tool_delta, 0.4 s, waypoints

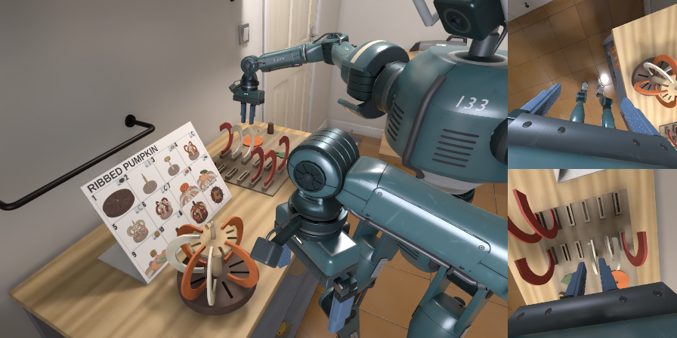R -30 532 1169, -7 99 -14, -88 0 47, 24. L 72 393 298, 0 100 0, -49 0 87, 110. Base. Camera 719, 0 54 84, 100 1 0

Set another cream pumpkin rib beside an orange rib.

R493500544500500500500 L500500500 B500500500
